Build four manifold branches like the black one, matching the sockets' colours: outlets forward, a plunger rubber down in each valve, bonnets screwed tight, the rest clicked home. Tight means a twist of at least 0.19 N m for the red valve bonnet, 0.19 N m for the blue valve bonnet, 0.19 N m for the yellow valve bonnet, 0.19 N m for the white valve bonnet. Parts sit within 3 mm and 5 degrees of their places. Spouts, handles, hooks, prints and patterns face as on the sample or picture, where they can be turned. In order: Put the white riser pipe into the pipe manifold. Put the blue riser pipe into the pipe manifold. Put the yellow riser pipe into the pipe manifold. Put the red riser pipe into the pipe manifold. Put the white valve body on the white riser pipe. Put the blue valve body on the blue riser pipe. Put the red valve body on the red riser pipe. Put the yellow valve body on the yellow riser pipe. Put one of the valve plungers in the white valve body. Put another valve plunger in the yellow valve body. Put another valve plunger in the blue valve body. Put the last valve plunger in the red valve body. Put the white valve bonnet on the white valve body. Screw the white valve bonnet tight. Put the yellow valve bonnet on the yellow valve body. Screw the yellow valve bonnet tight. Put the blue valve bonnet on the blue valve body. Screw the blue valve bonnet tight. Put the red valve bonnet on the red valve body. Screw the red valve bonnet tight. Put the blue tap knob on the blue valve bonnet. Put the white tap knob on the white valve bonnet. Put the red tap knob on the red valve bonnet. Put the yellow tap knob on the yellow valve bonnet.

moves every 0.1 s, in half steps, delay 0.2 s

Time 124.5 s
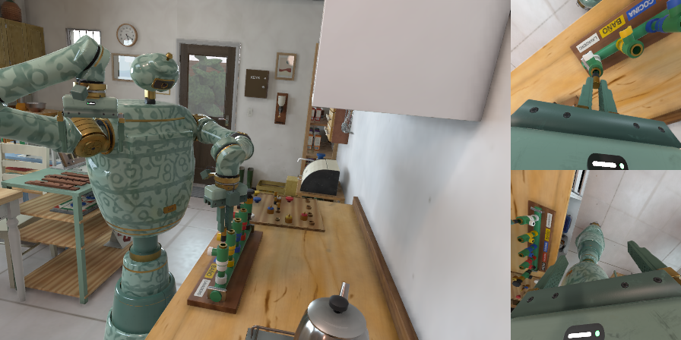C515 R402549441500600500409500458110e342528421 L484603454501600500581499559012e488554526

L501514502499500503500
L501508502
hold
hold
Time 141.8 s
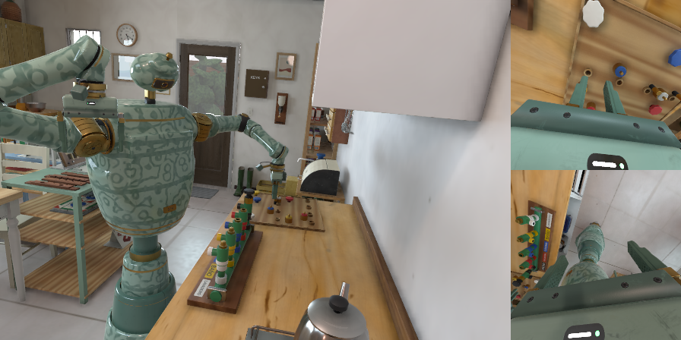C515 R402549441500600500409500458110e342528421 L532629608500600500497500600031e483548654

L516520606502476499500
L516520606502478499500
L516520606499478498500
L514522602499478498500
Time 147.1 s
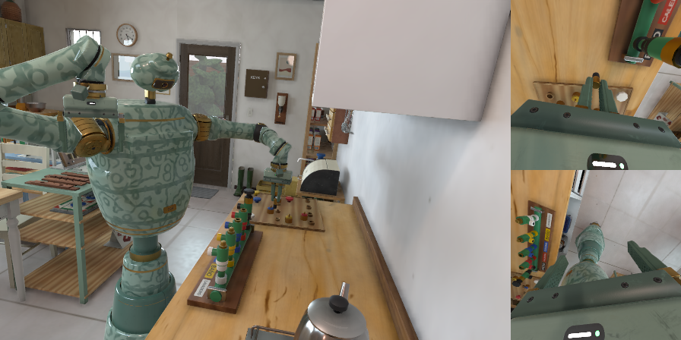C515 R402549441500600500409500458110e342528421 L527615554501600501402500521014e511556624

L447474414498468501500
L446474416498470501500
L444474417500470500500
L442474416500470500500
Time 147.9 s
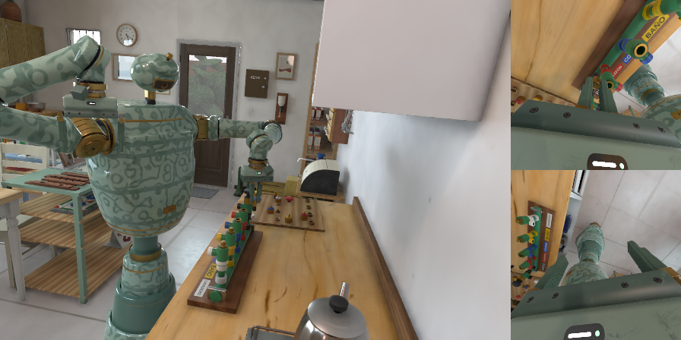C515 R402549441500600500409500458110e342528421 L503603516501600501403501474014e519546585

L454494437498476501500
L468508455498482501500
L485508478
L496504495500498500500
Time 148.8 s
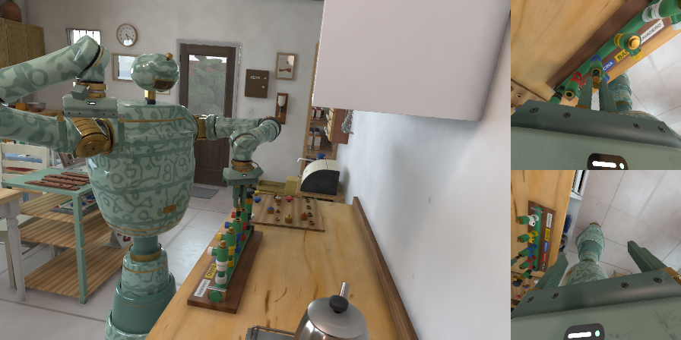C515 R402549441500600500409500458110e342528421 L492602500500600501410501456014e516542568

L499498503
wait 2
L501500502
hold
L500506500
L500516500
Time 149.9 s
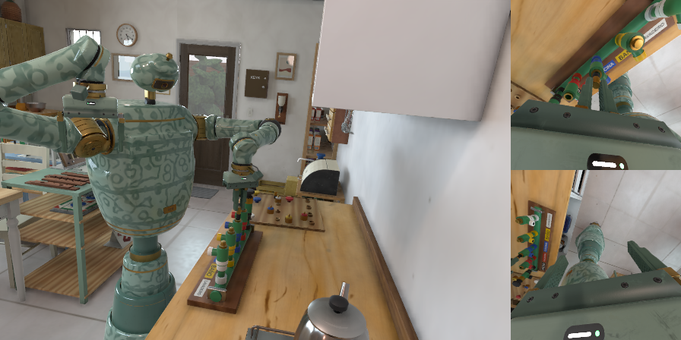C515 R402549441500600500409500458110e342528421 L493606500500600500410500456014e517544568

hold
hold
L500512500
L500526500e500526496
L500532500
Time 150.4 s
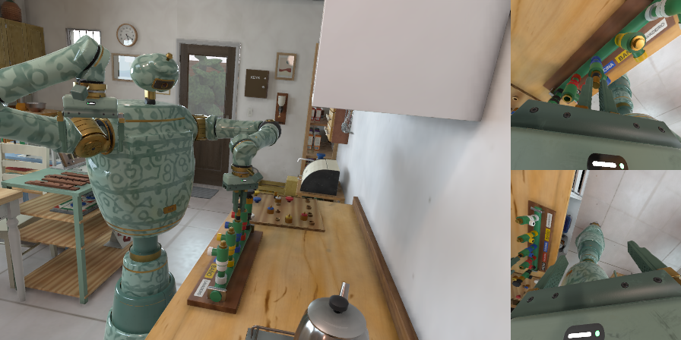C515 R402549441500600500409500458110e342528421 L493607501500600500410500456014e517546568

L500528500
L500516500
hold
hold
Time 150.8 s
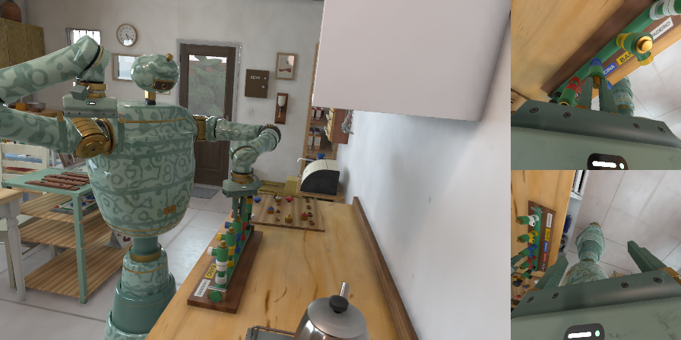C515 R402549441500600500409500458110e342528421 L493614500500600500410500456014e517550568

hold
L499502503500498500517
hold
L500500500500500500500
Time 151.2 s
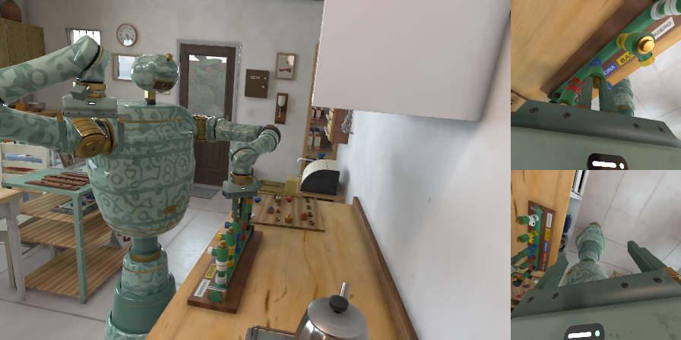C515 R402549441500600500409500458110e342528421 L493614501500600500410500456028e517550568

hold
L500494500
L498474501
L500454506
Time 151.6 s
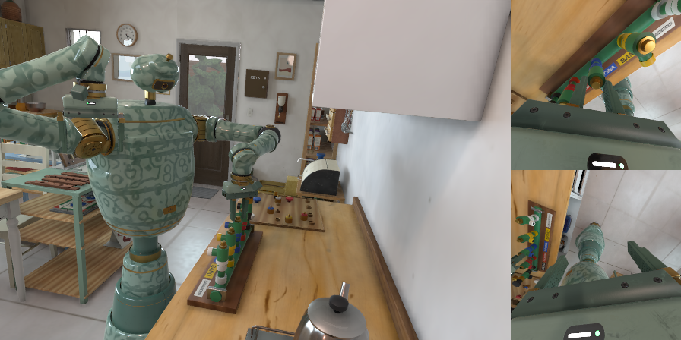C515 R402549441500600500409500458110e342529421 L493614500500600500410500456031e517550568

L514454524
L528466547
L541488568
L549508583
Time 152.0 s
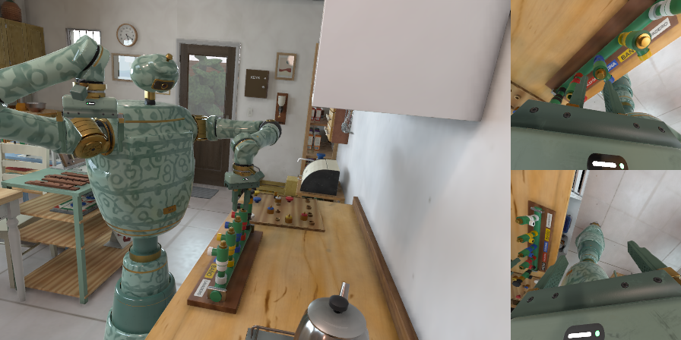C515 R402549441500600500409500458110e342529421 L496605506500600500410500456031e518544574

L553520591
L554520588
L553518586503500501500
L554518588
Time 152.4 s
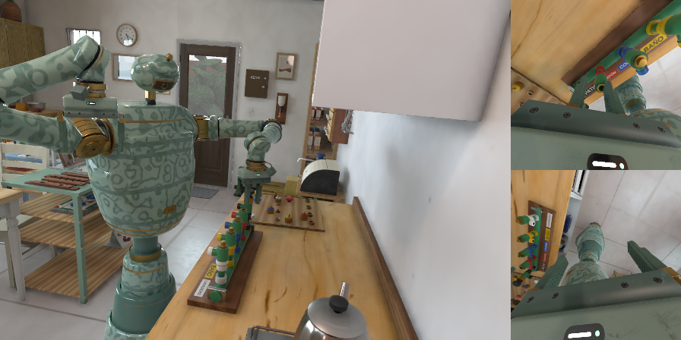C515 R402549441500600500409500458110e342529421 L507608525500600500410500456031e519547596

L553520591
L550520590
L548518591
L546518591
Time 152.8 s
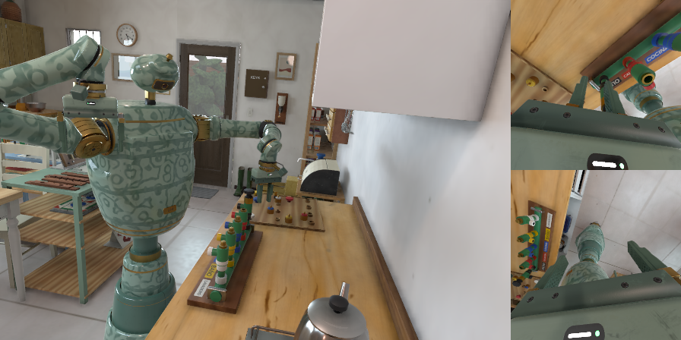C515 R402549441500600500409500458110e342529421 L518612544499600500410500456031e515551616

L544518592
L541520594
L537520595
L535518596
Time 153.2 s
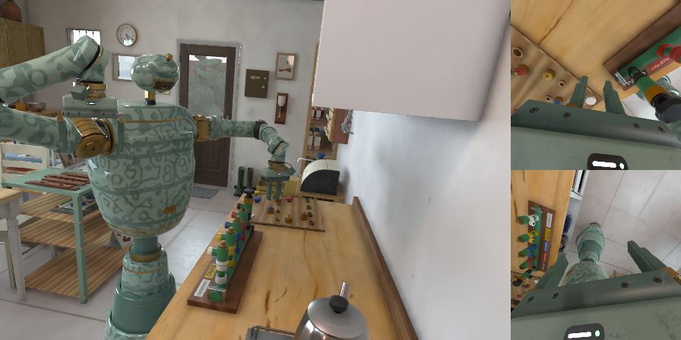C515 R402549441500600500409500458110e342529421 L528616565499600501410500456031e506553633

L531518597
L528520599
L523520599
L520518600
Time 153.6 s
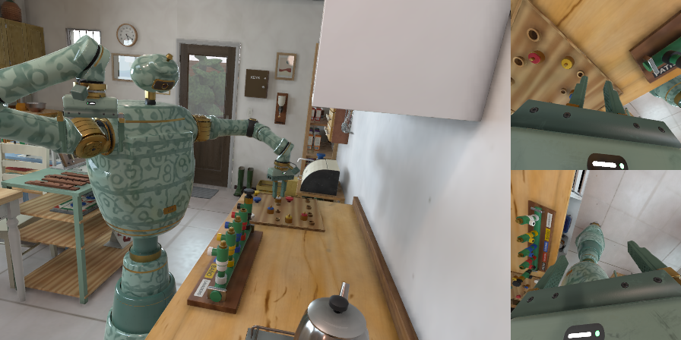C515 R402549441500600500409500458110e342529421 L535621587499600501410500456031e495553645

L516518602
L513518601
L511518601
L507520601
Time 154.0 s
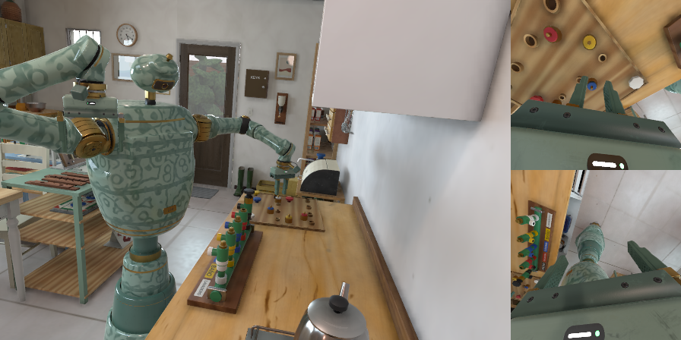C515 R402549441500600500409500458110e342529421 L539625609499600501410500456031e485551653

L502520601
L501518601
L500518604
L499518602
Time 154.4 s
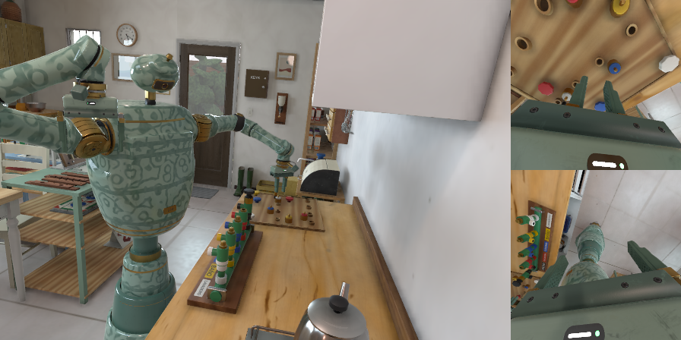C515 R402549441500600500409500458110e342529421 L540629632499600501410500456031e478549658

L499518602e480502510
L501518603e490512506
L501520601499500498500
L500522595
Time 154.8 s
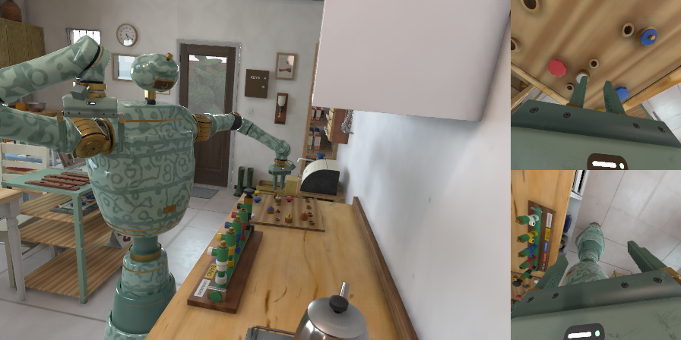C515 R402549441500600500409500458110e342528420 L539634655499600501410499456031e474549660

L500528574
L501530549
L501518523
hold
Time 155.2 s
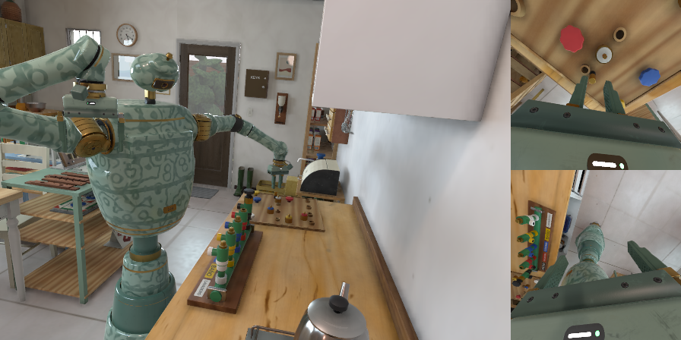C515 R402549441500600500409500458110e342528420 L539640672499600500410500456031e477551658

L500500500
hold
L499502498
L501514497
L501524497
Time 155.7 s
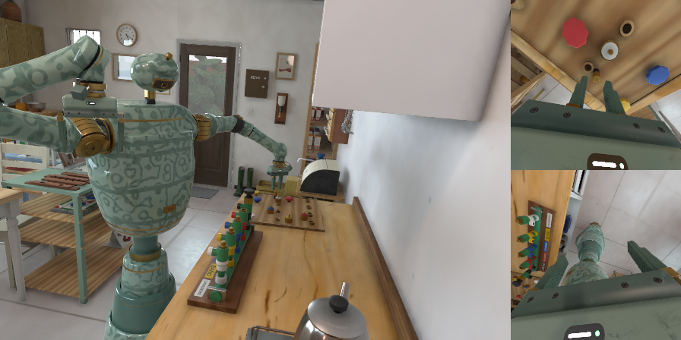C515 R402549441500600500409500458110e342528420 L539641673500600501410500456031e477551658

L500524500
L500518500
hold
L500502500
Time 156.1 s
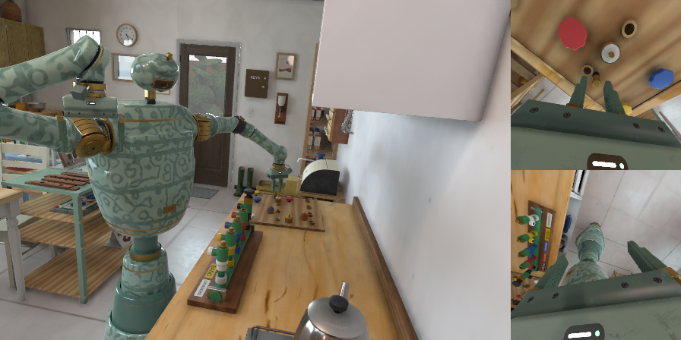C515 R402549441500600500409500458110e342528421 L539645673500600501410500456031e480552657

L500502500500500500470
hold
hold
hold
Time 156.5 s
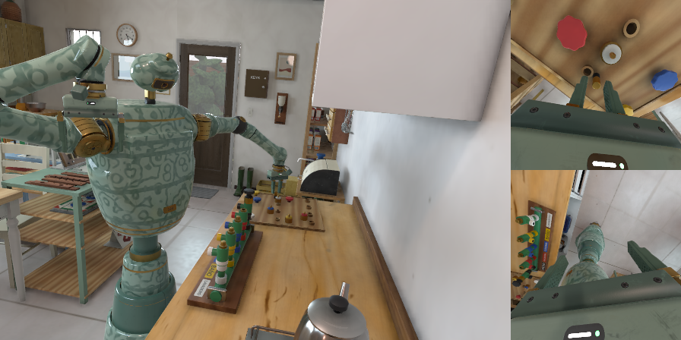C515 R402549441500600500409500458110e342528421 L539646673500600501410500456014e481553656

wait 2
L498474501
L500450496
L503442475
L507446449500498500500
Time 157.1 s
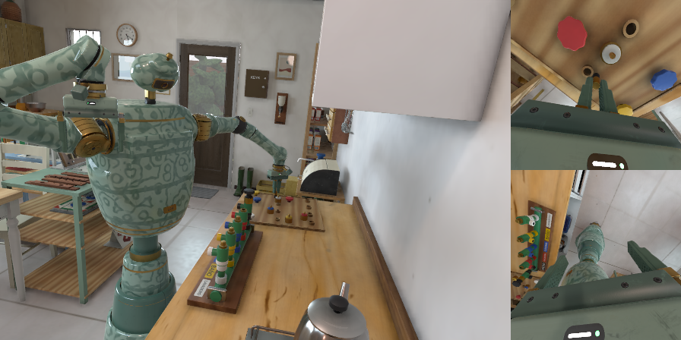C515 R402549441500600500409500458110e342528421 L540642672500600501410500456014e477551658

L514456423
L519470404
L521476394500498500500
L520478392
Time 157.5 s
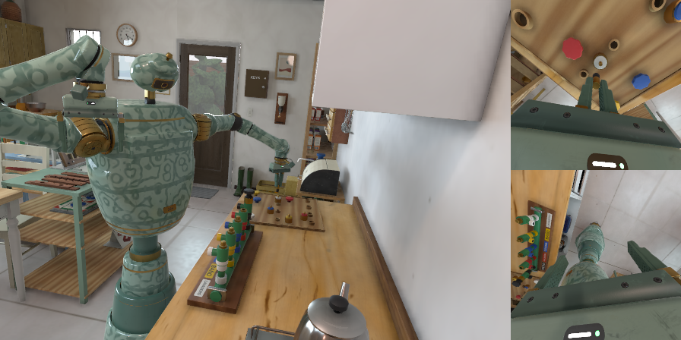C515 R402549441500600500409500458110e342528421 L542632659500600501411501455014e476549659

L519478395498498501500
L519476393
L515476394498498501500
L510476394
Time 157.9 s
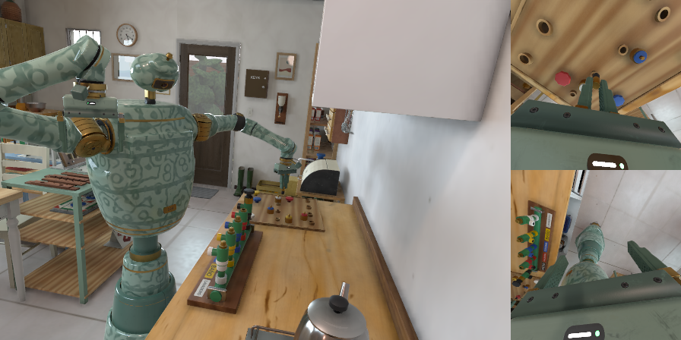C515 R402549441500600500409500458110e342528421 L547627636500600501411501454014e482549655

L506476394500498500500
L502476393500498500500
L493476395
L487474395498498501500
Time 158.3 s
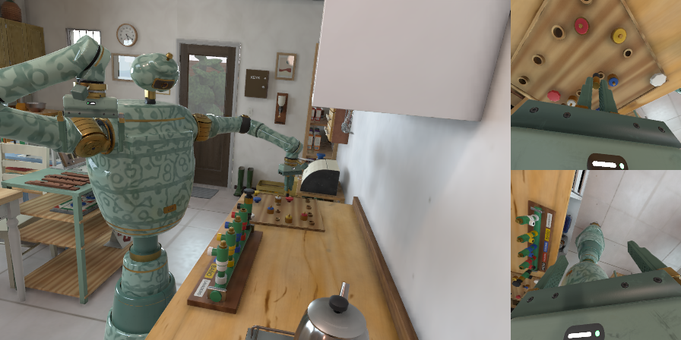C515 R402549441500600500409500458110e342528421 L549622612500600501412501452014e491551649

L479474396
L471476397500498500500e539498462
L463474400500496500500e537494459
L458472403e537494454
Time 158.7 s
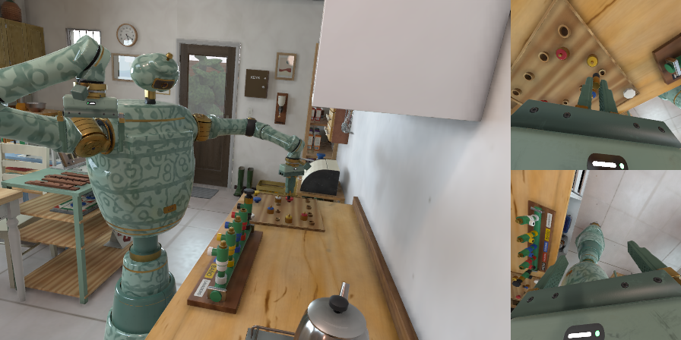C515 R402549441500600500409500458110e342528421 L546617588500600500413500451014e499552641

L449476407
L441476410500498500500
L435476414
L432476420499498503500
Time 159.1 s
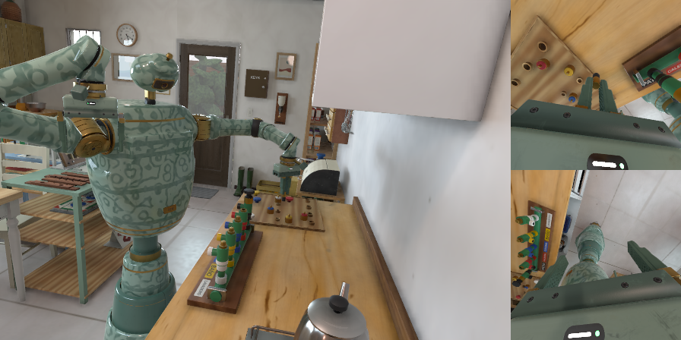C515 R402549441500600500409500458110e342528421 L536611567501600501414501450014e507551631

L429478421499498503500
L425478423
L425478423498498501500
L425476423
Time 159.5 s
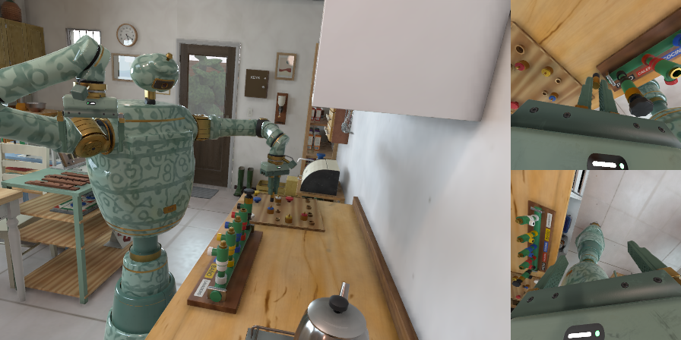C515 R402549441500600500409500458110e342528421 L520606549500600501414501448014e514548618

L424476421500498500500
L428482426
L441496440499498503500
L459510458
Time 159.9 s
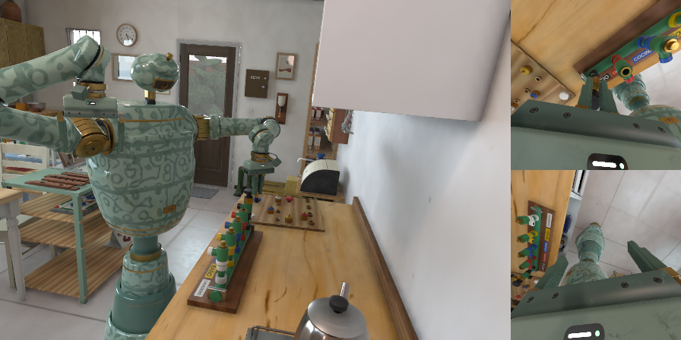C515 R402549441500600500409500458110e342528421 L504601531501600501415501447014e519543599

L479510481
hold
L500500500
hold
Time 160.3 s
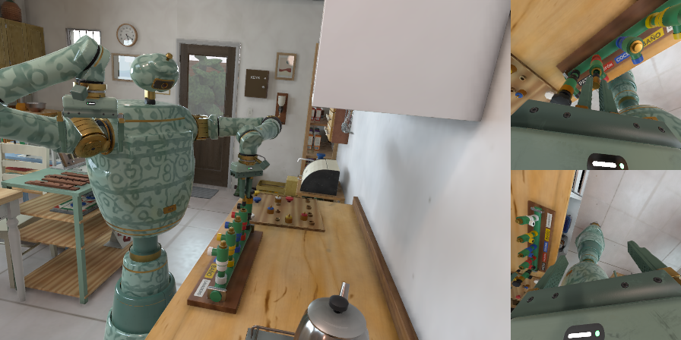C515 R402549441500600500409500458110e342528421 L496602523500600501415500447014e519543592

hold
hold
L501510502
L502520499
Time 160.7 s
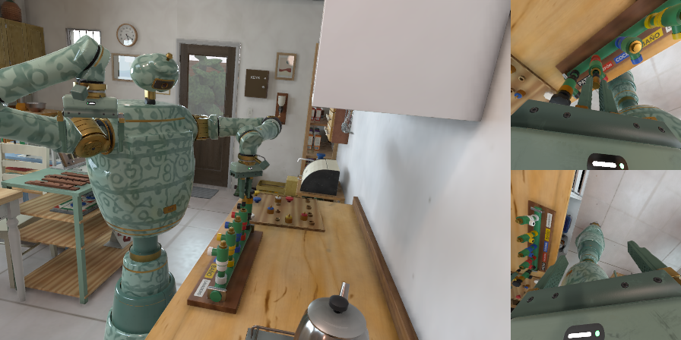C515 R402549441500600500409500458110e342528421 L496602523500600500415500447014e519543592

L502520499
L500514500
L498508501499500498500
hold
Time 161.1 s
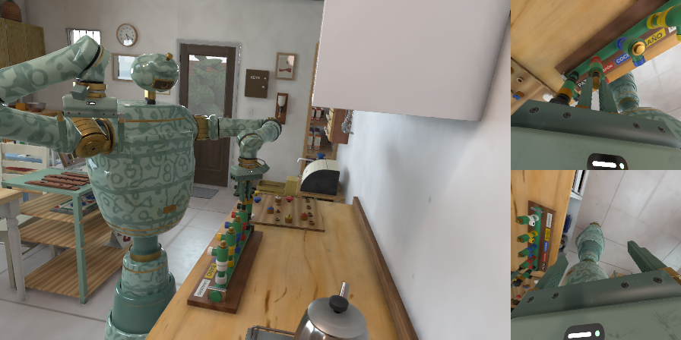C515 R402549441500600500409500458110e342528421 L497606523500600501415500447014e519546592

hold
hold
L500512500
L500526500
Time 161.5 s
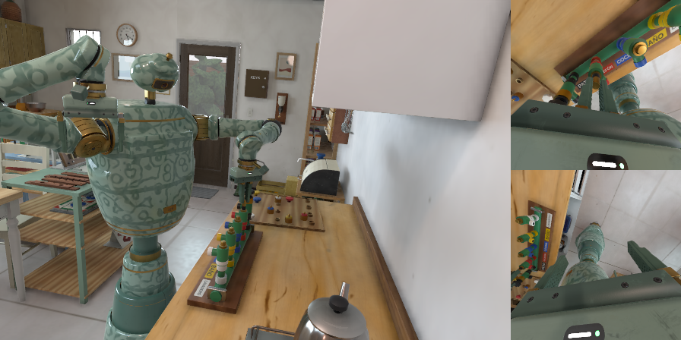C515 R402549441500600500409500458110e342528421 L497607523500600500415500447014e520546591

L501532502
L501528502
L500516500
hold
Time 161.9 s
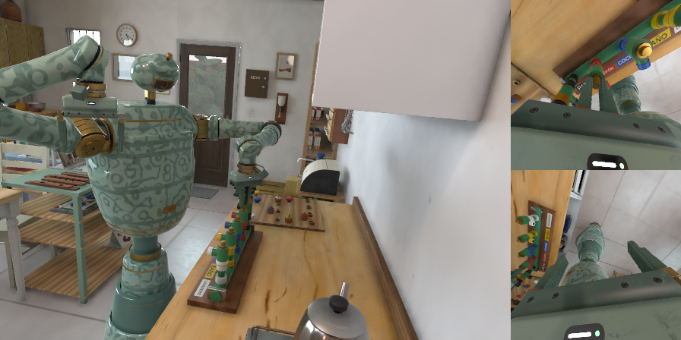C515 R402549441500600500409500458110e342528421 L497612523500600500415501447014e520550591

hold
L500500500500500500517
hold
hold
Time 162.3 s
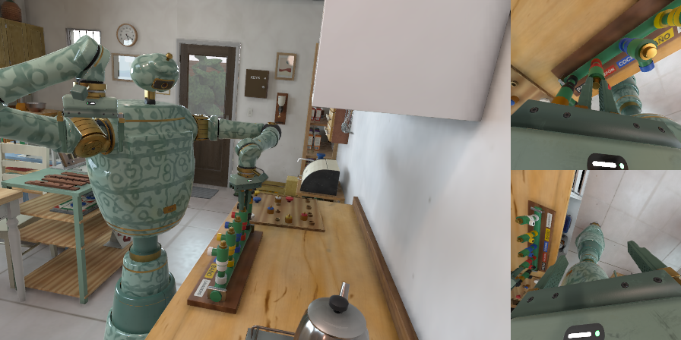C515 R402549441500600500409500458110e342528421 L497614523500600500415501447016e520550591

hold
L498486501
L498464501
L502442504
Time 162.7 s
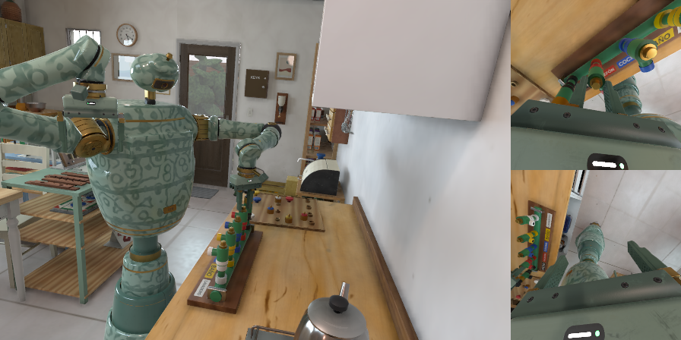C515 R402549441500600500409500458110e342528421 L497613523501600500415501447031e520550591

L505428511501498502500
L514430529501498502522
L529440555500496500500
L540464576
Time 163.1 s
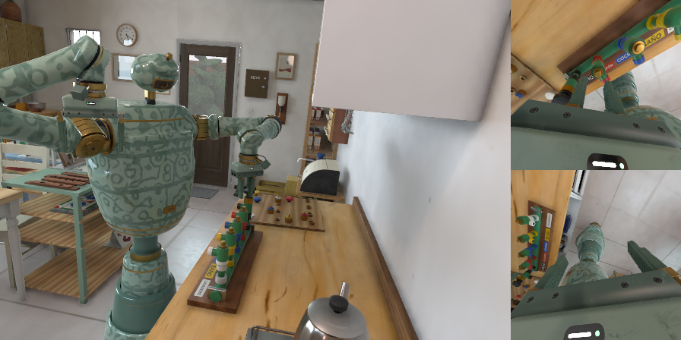C515 R402549441500600500409500458110e342528421 L498598526500600500416500446048e519541596

L547494587503496501500
L548516591503496501500
L548526591502496499500
L546530591502496499500
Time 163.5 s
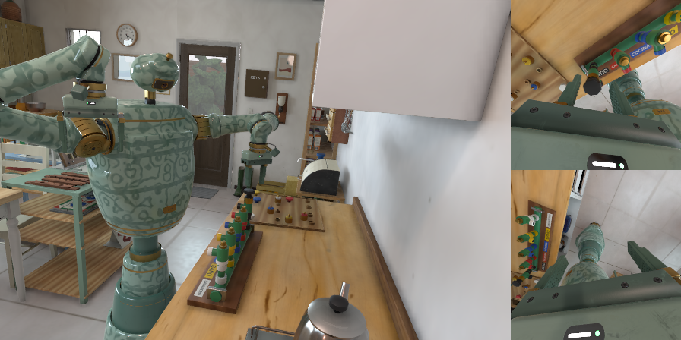C515 R402549441500600500409500458110e342528421 L508595544500600500418500443053e514541616

L547530593502496499500
L544528592500496500500
L542528591500496500500
L541530594502496499500
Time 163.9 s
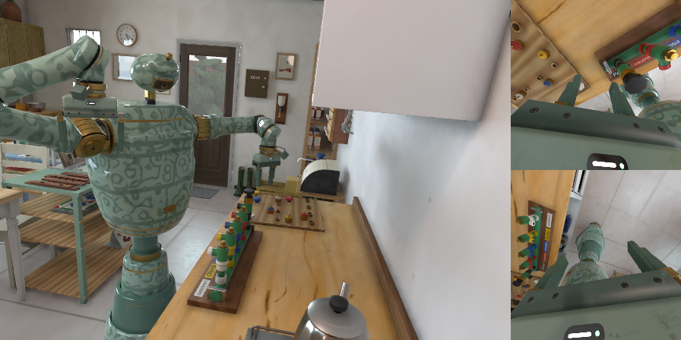C515 R402549441500600500409500458110e342528421 L518602564499600500419500441053e504547635

L539530594502494499500
L536528593
L534528594502496499500
L532528595502496499500
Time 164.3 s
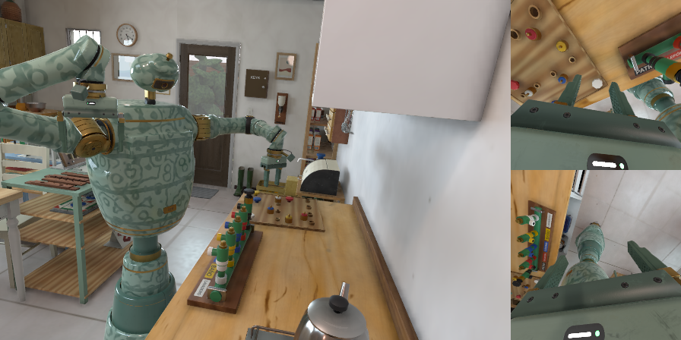C515 R402549441500600500409500458110e342528421 L527608585499600500421500438053e492550648

L531528596499496498500
L527528597499496498500
L525528598502496499500
L522528597502496499500e467506520
